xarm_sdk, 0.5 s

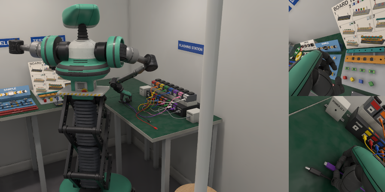R 374 -191 -4, 1 0 -100, 61 -79 1, 0, tips 17 38 107, 19 54 108, 7 43 74, -10 41 66, -21 39 60. L 374 360 247, -1 1 -100, -25 -97 0, 8, tips 18 -31 107, 18 -64 108, 6 -44 75, -10 -40 66, -21 -39 59. Base. Camera -1654 -577 763, 94 11 -32, 12 -99 0
right.set_servo_cartesian([374.4, -190.6, -3.8, 179.7, -0.3, 37.4])
right.set_gripper_position(0)
right.move_thumb(17.2, 37.9, 106.9)
right.move_index(18.7, 54.3, 108.2)
right.move_middle(6.7, 43.3, 73.7)
right.move_ring(-10.3, 40.6, 65.9)
right.move_little(-21.5, 39.2, 59.6)
left.set_servo_cartesian([374.4, 360.2, 246.8, -179.8, 0.5, -14.4])
left.set_gripper_position(74)
left.move_thumb(17.9, -30.5, 106.8)
left.move_index(17.7, -64.1, 107.9)
left.move_middle(6.4, -43.8, 74.6)
left.move_ring(-10.1, -40.3, 65.8)
left.move_little(-21.2, -39.0, 59.5)
base.move(0.0, 0.0, 0.0)

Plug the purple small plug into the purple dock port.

right.set_servo_cartesian([373.3, -189.7, -4.7, 180.0, -0.1, 37.5])
right.move_thumb(18.3, 42.1, 104.9)
right.move_index(19.7, 50.6, 106.0)
right.move_middle(6.7, 43.3, 71.7)
right.move_ring(-10.3, 40.6, 63.9)
right.move_little(-20.5, 39.2, 57.4)
left.set_servo_cartesian([374.6, 360.3, 246.7, -179.8, 0.5, -14.4])
left.set_gripper_position(78)
left.move_thumb(18.0, -30.5, 106.8)
left.move_index(17.6, -63.8, 107.9)
left.move_middle(6.3, -44.0, 74.7)
left.move_ring(-10.2, -40.3, 65.4)
left.move_little(-21.6, -38.9, 59.4)
